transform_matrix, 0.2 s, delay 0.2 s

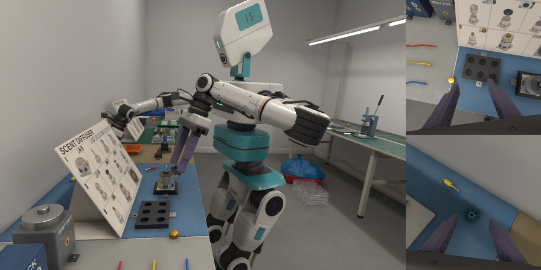R 665 -242 57, 53 9 -85, 15 -99 -1, 68. L 432 264 187, 35 0 -94, 2 -100 1, 60. Base. Camera 641 918 449, -39 -89 -24, -92 39 5
right matrix: 0.836 0.155 0.527 0.665 0.127 -0.988 0.090 -0.242 0.535 -0.008 -0.845 0.057; gripper: 0.068
left matrix: 0.936 0.022 0.352 0.432 0.024 -1.000 -0.003 0.264 0.352 0.012 -0.936 0.187; gripper: 0.060
base: 0.000 0.000 0.000

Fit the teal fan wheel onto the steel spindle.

right matrix: 0.816 0.172 0.552 0.685 0.142 -0.985 0.098 -0.234 0.560 -0.002 -0.828 0.045
left matrix: 0.904 0.224 0.363 0.437 0.210 -0.975 0.077 0.332 0.371 0.007 -0.929 0.179
